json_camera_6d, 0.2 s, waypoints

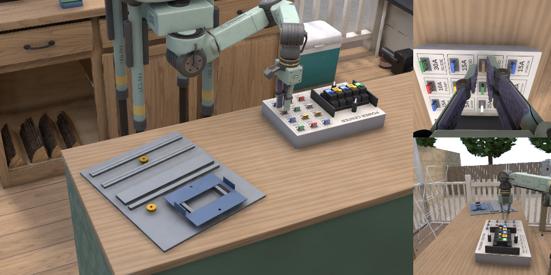R 253 -109 2031, -2 83 56, -42 -51 75, 14. Base. Camera 2005, 2 -83 -56
{"arm": {"position": [0.253, -0.109, 2.031], "rotation": [-0.905, 0.226, -0.360, -0.424, -0.514, 0.745], "gripper": 0.014}, "base": [0.000, 0.000, 0.000]}

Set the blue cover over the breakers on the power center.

{"arm": {"position": [0.238, -0.108, 2.000], "rotation": [-0.842, 0.291, -0.454, -0.539, -0.480, 0.692], "gripper": 0.017}, "base": [0.000, 0.000, 0.000]}
